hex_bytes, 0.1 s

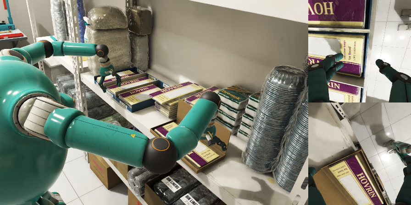R 205 633 721, -1 100 1, -97 -1 -23, 126, tips 0 -102 126, 12 102 129, -12 102 129. L -221 661 1317, 16 98 12, -77 20 -60, 77, tips 0 48 146, 12 -47 147, -12 -47 147. Base. Camera 1564, 3 50 87, 100 -5 0

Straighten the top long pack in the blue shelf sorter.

8008008008008008000008008008008008008008008008007FA7F882880080080061F800800800800800800800800800800800800
